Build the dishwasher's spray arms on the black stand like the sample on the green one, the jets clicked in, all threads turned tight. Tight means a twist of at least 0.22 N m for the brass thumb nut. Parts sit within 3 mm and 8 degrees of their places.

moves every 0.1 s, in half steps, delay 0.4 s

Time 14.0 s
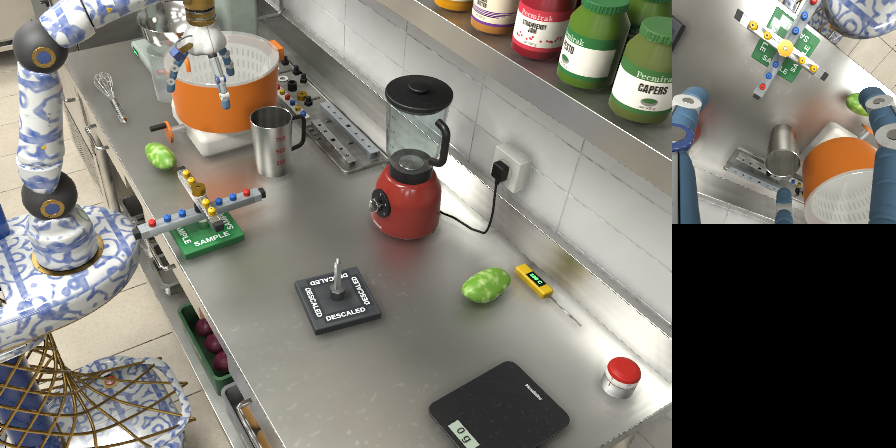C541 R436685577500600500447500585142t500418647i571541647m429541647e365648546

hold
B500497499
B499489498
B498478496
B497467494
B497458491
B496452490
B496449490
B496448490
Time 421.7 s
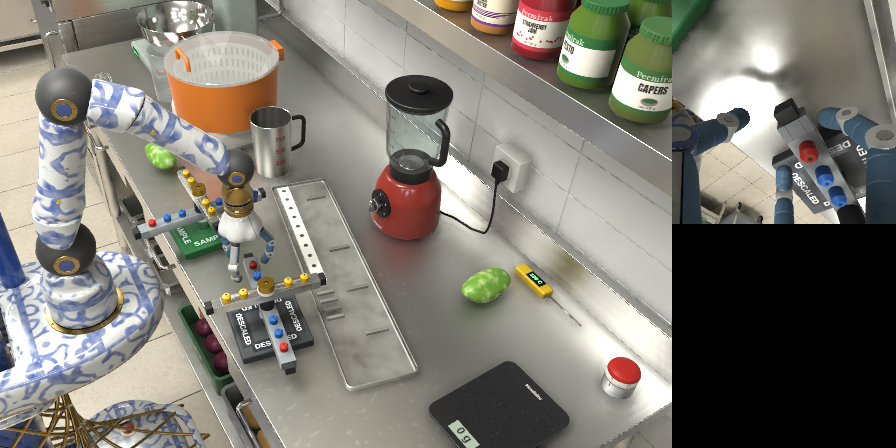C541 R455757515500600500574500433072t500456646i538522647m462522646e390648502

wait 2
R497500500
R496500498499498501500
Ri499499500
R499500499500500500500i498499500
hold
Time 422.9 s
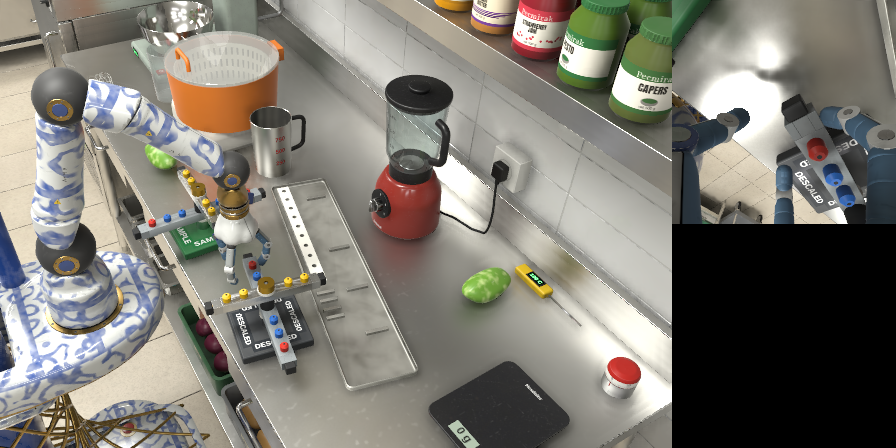C541 R453758514500600500574500433073t500456646i540523647m462522646e388648502

R500498500
R507500502
R514498504
R512488505
R508476503i501500500
R504468502i502501500
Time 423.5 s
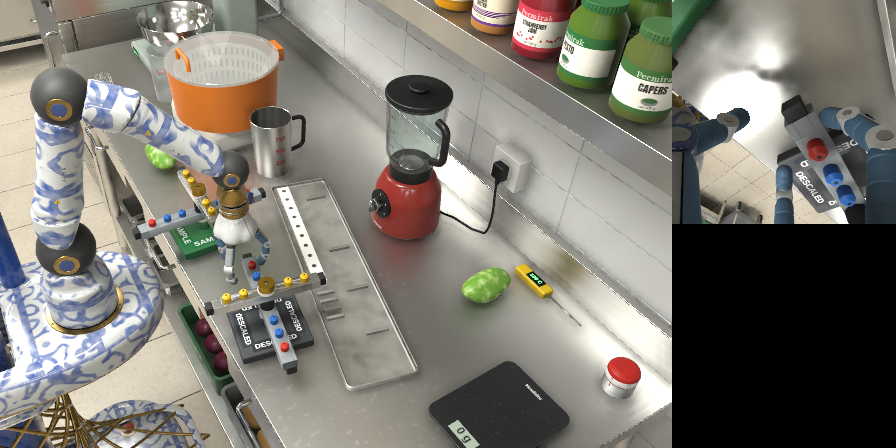C541 R453758514500600500574500433072t500456646i539523647m462522646e388648502

R501466499
R500478500
hold
hold
R500500500
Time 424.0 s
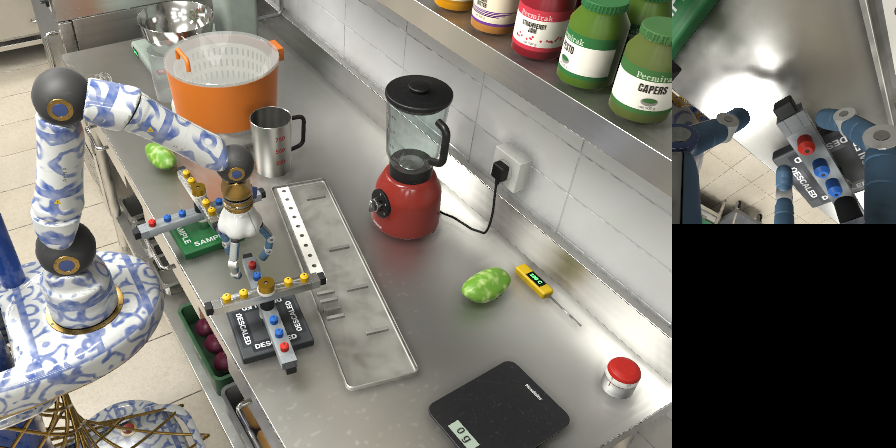C541 R455753515500600500574500433070t500456646i537521647m462522646e388648502

R501496501500498500500t500497500i503502500m497501500
R504480510500492500500t500496500i504502500m496502500
R511466525500480500500
R525466552500458500500
R540484577500438500500
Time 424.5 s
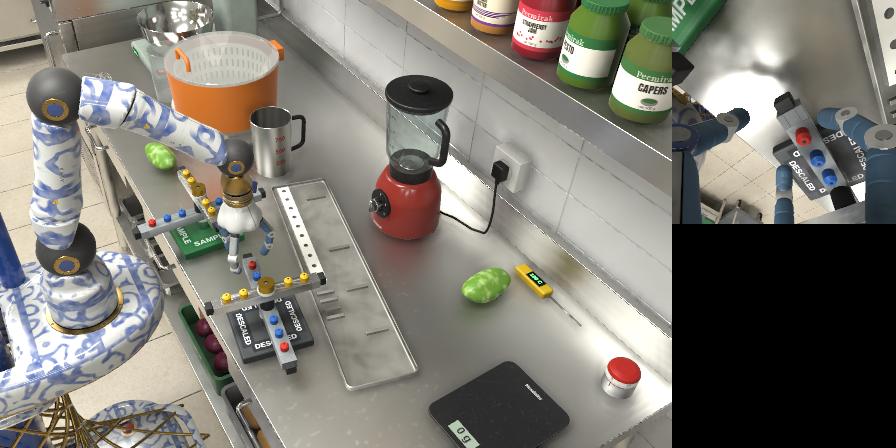C541 R455751515500600500574500433071t500456646i538522647m462522646e387648501

R542532583500434500500
R535578576500440500500
R527590557501454501500
R519578542501466499500
R513556526501476499500
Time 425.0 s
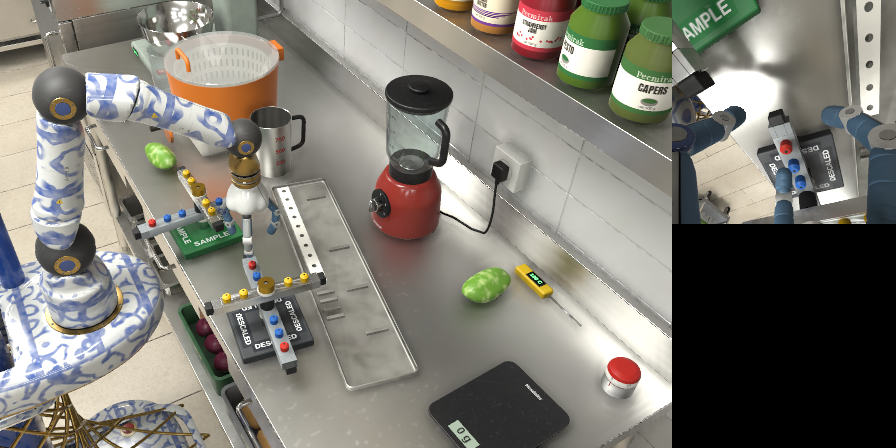C541 R460745524500600500590500457079t500452646i541524647m459524646e390649504

R508540517501484499500
R505534509501492499500
R503536503
R501530501
R503522500
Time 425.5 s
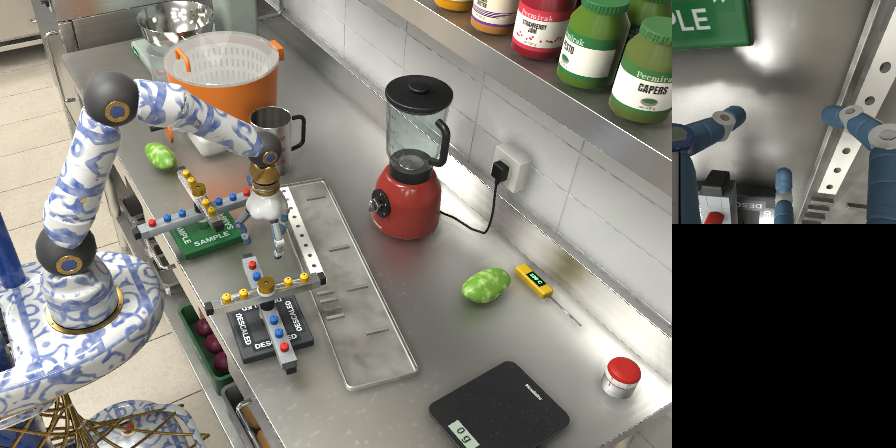C541 R467763538499600499600501494079t500452646i541524647m458524646e406655512

hold
R500504500
R500500500
hold
hold
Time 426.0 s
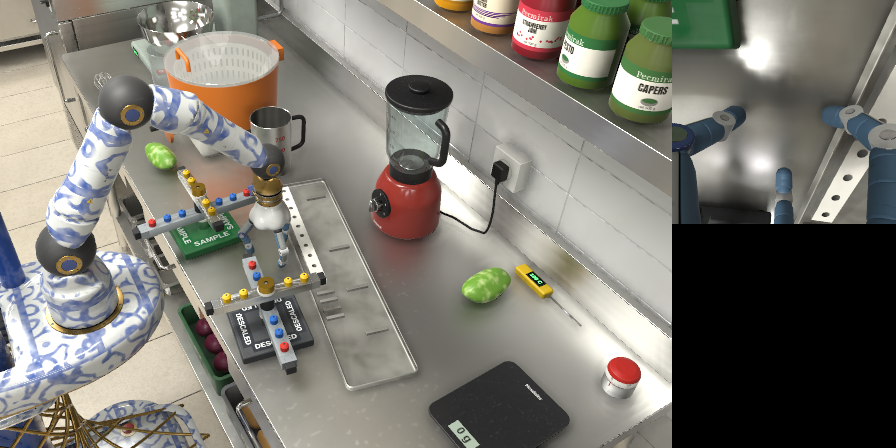C541 R468771540500600500600500498079t500452646i541524647m458524646e411658514

R506502500
R511504503
R518504505
R521500505
R524500506i501502500
R525500507i501504500e520512498
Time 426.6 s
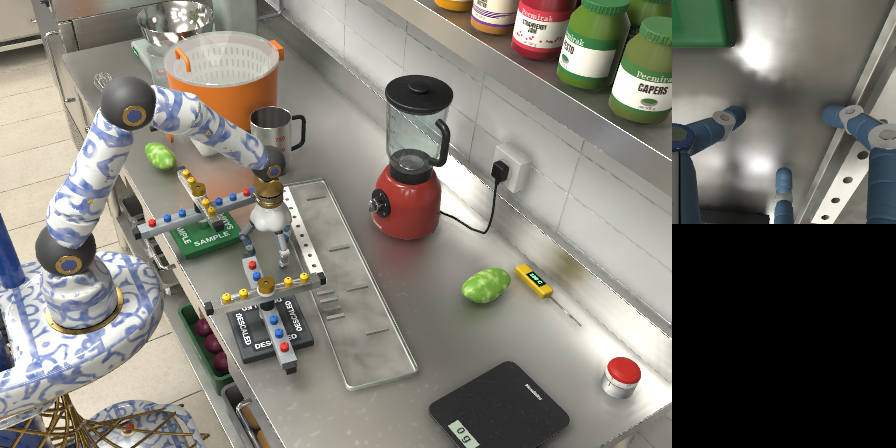C541 R469772540500600500600500498079t500452646i541524647m458524646e412658514

R527500506
R525502504i502506500
R524502506i502506500
R525502507i502507500
R527502506
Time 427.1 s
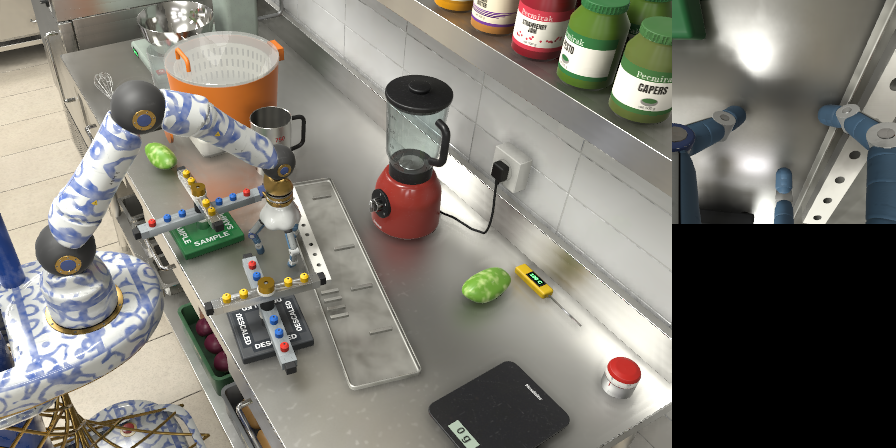C541 R475772541500600500600500498078t500452646i540520646m458524646e415661515

R524502506i503507500
R517500504i503507501
hold
hold
hold
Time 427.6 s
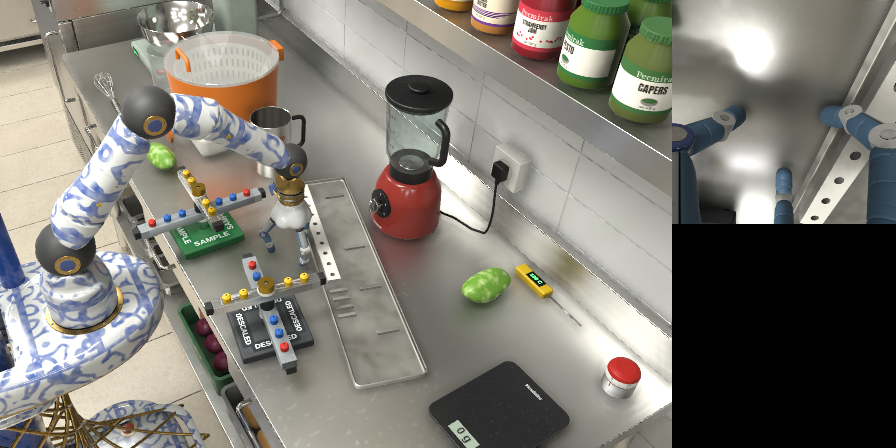C541 R481772542500600500600500498079t500452646i541523646m458524646e420664515

Ri501501500
hold
Ri500499500
R503500500i499498500
R504500502i499497499
R504500502
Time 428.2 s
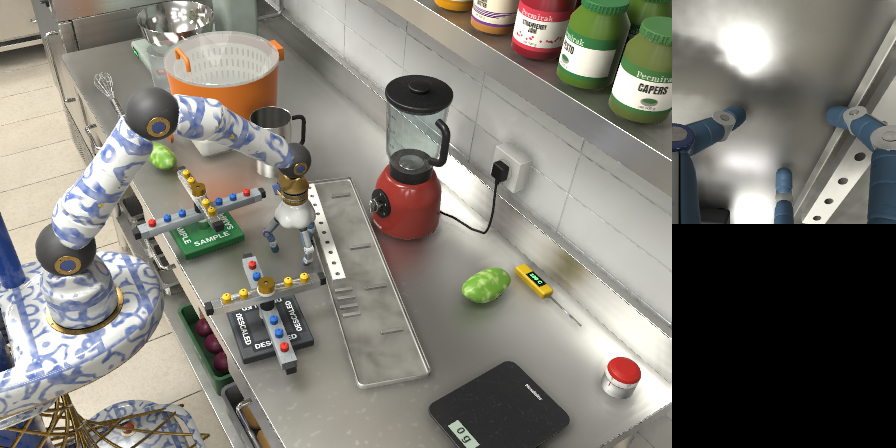C541 R483772543500600500600500498082t500452646i543528647m458524646e421665516

Ri499498499
Ri500499500
hold
R497498500t500504500i496498500m504498500
R492492497t500510500i491495500m509495500
R488482495t500512500i490494500m510494500
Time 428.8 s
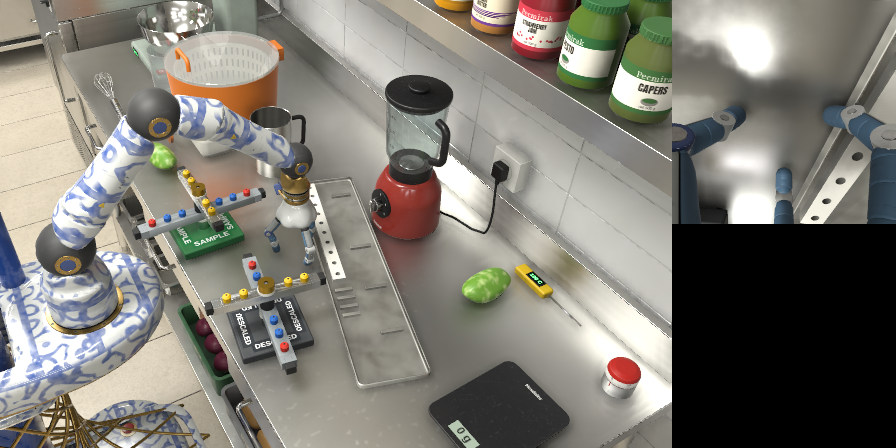C541 R483772543500600500600500498080t500452646i542524646m458524646e421665516

R489468497t500512500i490494500m510494500
R499460496500498500500t500511500i490494500m510494500
R521462487499490499500t500505499i494497499m506496499
R543466473499480496500t500501500i499500500m501500500
R563464460499470496500t500502500i497499500m502499500
R577458448497462494500t500509498i490494497m510494497
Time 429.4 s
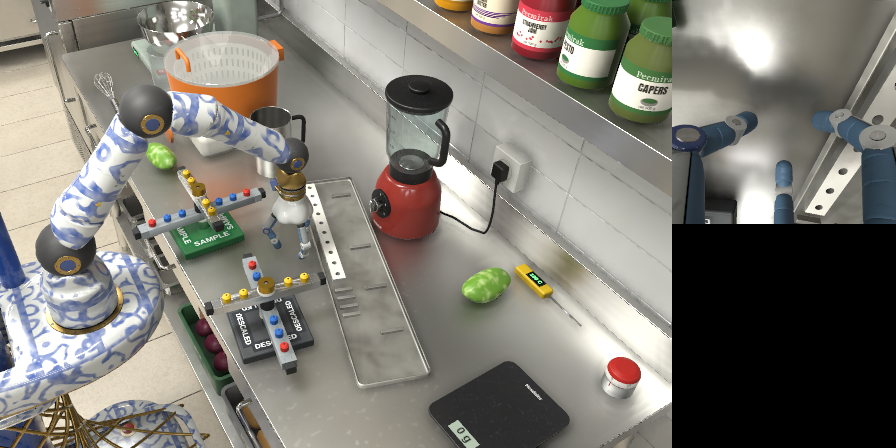C541 R481767542500600500600500498055t500465647i532518646m469518646e419663515

R587456435495452491500t500500501i500500501m500500501
R590456427491442490500t500502500i498499500m502499500
R586462423488436489500t500497502i503502502m497502502
R580470418485432489500t500499500
R570478416482432492500
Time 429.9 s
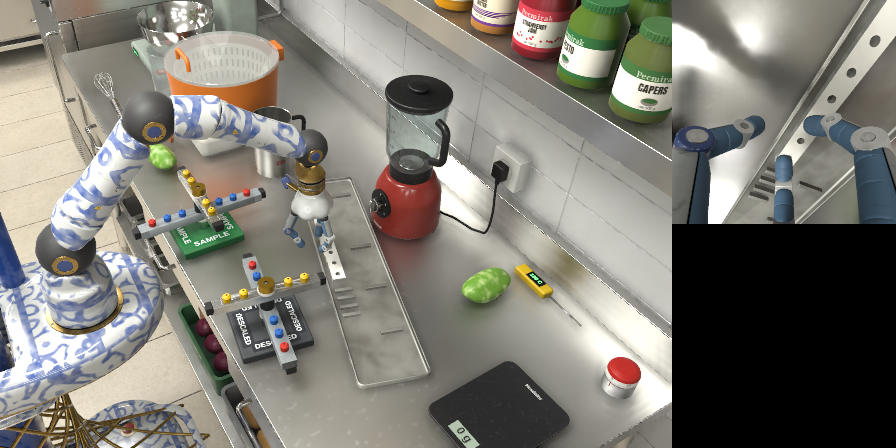C541 R495757532504600499597496523037t500474645i523513645m477513645e421664511

R562488413481432493500
R554496414481432493500
R549504411479432492500
R543510408478432493500
R539516403479432495500
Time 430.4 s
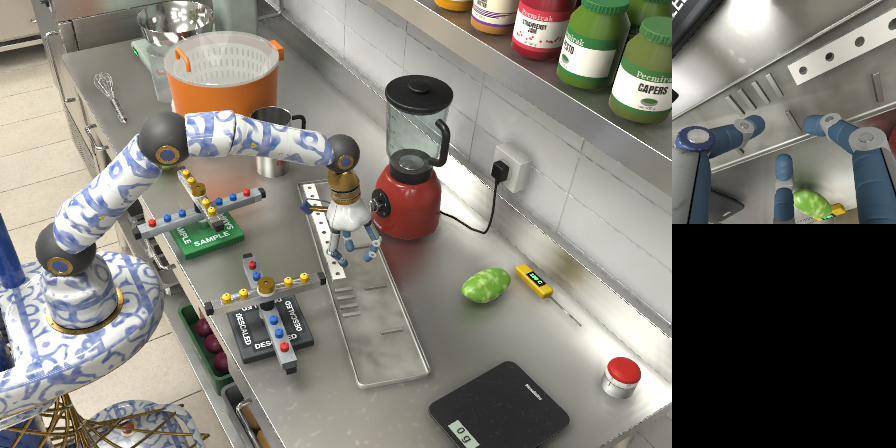C541 R516749511514599492568496573042t500471647i525515647m475515647e429669502

R537522400479432495500
R533528396479434492500
R530530393481432490500
R529532391482434492500
R526534397484438491500
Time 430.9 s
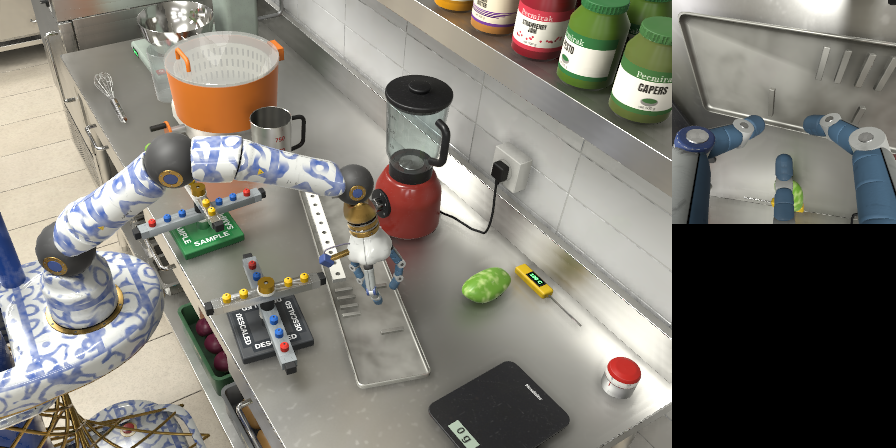C541 R528751486525596487513510599042t500471646i525515647m475515647e433673492

R522534405486446491500
R517530417489454491500
R515524433491462492500
R511518452492472494500
R507512469496482496500
